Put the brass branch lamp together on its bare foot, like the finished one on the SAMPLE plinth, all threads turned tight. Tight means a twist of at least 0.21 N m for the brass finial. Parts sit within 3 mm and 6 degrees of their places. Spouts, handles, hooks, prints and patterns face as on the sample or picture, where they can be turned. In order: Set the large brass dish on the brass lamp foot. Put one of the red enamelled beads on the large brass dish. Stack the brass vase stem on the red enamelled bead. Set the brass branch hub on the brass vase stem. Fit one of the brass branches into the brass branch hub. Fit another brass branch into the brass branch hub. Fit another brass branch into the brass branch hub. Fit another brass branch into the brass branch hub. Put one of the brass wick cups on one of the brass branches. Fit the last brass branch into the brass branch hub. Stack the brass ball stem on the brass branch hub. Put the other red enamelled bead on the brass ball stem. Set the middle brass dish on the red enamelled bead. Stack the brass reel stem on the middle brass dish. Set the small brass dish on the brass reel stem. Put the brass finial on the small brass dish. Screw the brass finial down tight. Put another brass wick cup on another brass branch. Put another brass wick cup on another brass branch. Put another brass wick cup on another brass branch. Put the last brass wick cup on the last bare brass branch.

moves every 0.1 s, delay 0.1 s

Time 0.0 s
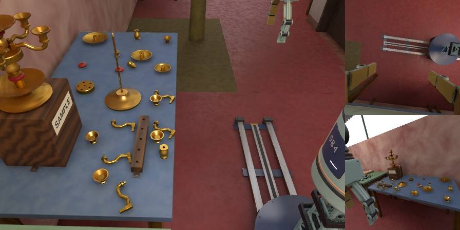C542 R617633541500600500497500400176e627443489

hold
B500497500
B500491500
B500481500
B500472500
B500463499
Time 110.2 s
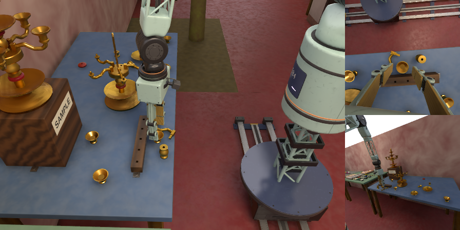C542 R485676432500600500476500403073e517477440

R500517500
R499511500
R500504500
hold
hold
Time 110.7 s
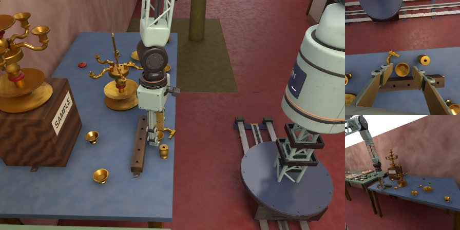C542 R485683432500600500476500403073e513484439

hold
R500500500500500500460
R500500500500500500460
R500500500500500500460
R500500500500500500460
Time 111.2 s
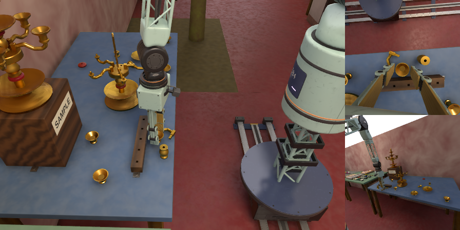C542 R485683432500600500476500403053e513484439

R500500500500500500490
R500500500500500500490
R500500500500500500490
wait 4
R500493500
R500485501
R501474506500501499500
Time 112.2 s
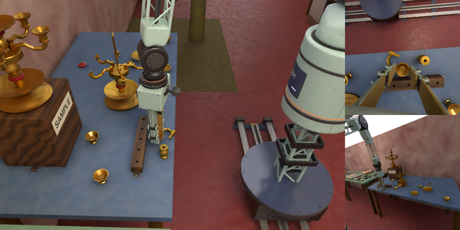C542 R485682432500600500476500403050e513483440

R500465513500502499500
R497455524500504499500
R493450534500506499500
R489451541500507499500
R485453545501507499500
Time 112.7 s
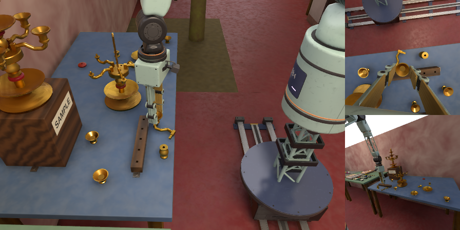C542 R484661442500600499470499404050e523465450

R483455548501508500500
R483458551501508500500
R483462553501509500500
R481466554502509500500
R479470557502509500500
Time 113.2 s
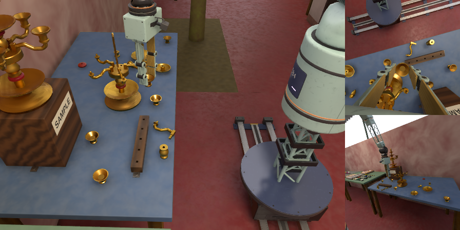C542 R475637469500600498456498410050e534450472

R479476559502509501500
R481485556502509500500
R484494548502508500500
R490503535502506501500
R496507523502504501500
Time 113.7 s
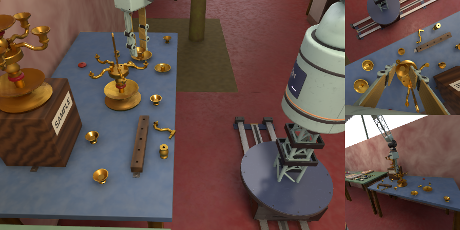C542 R465626498501600498442499419050e536448490

R501506510
R503505501
R503503498501500500500
hold
hold
